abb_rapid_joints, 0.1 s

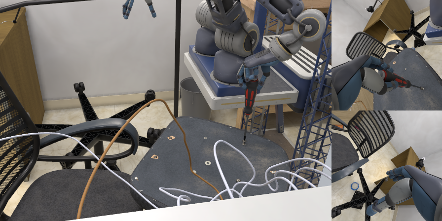R joints -18 -14 11 132 -28 32 50, 521 8 952, 0 0 -100, 100 0 0, 81, tips 13 -10 103, 18 89 104, 3 90 105, -11 90 102. L joints 32 36 -83 125 -127 -97 12, 261 425 860, 4 -1 -100, -89 45 -4, 20, tips 13 -21 104, 20 -52 104, 5 -55 105, -8 -37 47. Torso joints 360. Camera 650 1224 1289, -16 -84 -51, -98 18 1
T_ROB_R: MoveAbsJ [-17.9,-14.0,11.1,131.8,-28.3,32.0,49.6], vmax, fine, tool0;
T_ROB_R: g_MoveTo 80.6;
T_ROB_R: Set_thumb [12.5,-10.3,103.3];
T_ROB_R: Set_index [17.8,89.0,104.3];
T_ROB_R: Set_middle [3.3,89.6,105.3];
T_ROB_R: Set_ring [-10.6,89.9,102.2];
T_ROB_L: MoveAbsJ [31.8,36.4,-83.1,125.1,-127.3,-97.3,11.6], vmax, fine, tool0;
T_ROB_L: g_MoveTo 20.3;
T_ROB_L: Set_thumb [12.7,-20.7,103.9];
T_ROB_L: Set_index [20.4,-51.9,104.5];
T_ROB_L: Set_middle [4.9,-55.2,105.0];
T_ROB_L: Set_ring [-8.3,-36.5,47.2];
Set_torso [359.6];

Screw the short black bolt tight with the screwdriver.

T_ROB_R: MoveAbsJ [-17.8,-13.9,11.1,131.9,-28.3,31.9,49.6], vmax, fine, tool0;
T_ROB_L: MoveAbsJ [25.8,37.7,-94.4,134.1,-113.9,-93.1,27.8], vmax, fine, tool0;
T_ROB_L: g_MoveTo 5.3;
T_ROB_L: Set_thumb [11.8,-41.7,97.0];
T_ROB_L: Set_index [19.7,-48.4,103.3];
T_ROB_L: Set_middle [4.5,-38.2,96.7];
T_ROB_L: Set_ring [-8.3,-36.5,47.3];
